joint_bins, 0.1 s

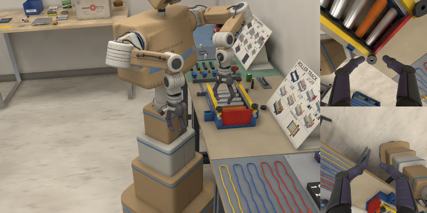R joints 118 48 -123 119 -70 10 -12, 342 -329 185, 0 0 -100, -98 18 0, 27, tips 0 -22 146, 0 21 147. L joints 105 -2 -110 97 -68 12 5, 341 51 159, 1 0 -100, 100 -6 1, 43, tips 0 30 146, 0 -29 147. Torso joints 574. Base. Camera 1089 -1250 995, -58 64 -50, 76 64 -5

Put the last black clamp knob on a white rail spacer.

128 128 128 128 128 128 128 55 128 128 128 128 128 128 129 143 123 133 130 128 110 87 128 128 128 128 128 128 128 128 128 128
